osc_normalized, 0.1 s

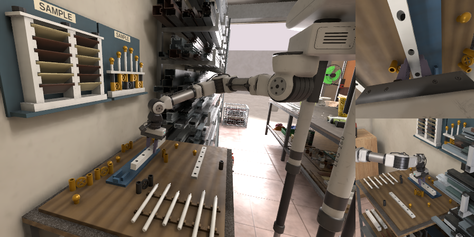R 779 -70 80, 12 -2 -99, 99 -2 12, 24. Base. Camera 448 700 447, 24 -94 -24, -96 -26 4

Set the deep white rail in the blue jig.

[0.083, 0.066, -0.007, -0.004, -0.025, 0.005, 1.00, 0.000, 0.000, 0.000]
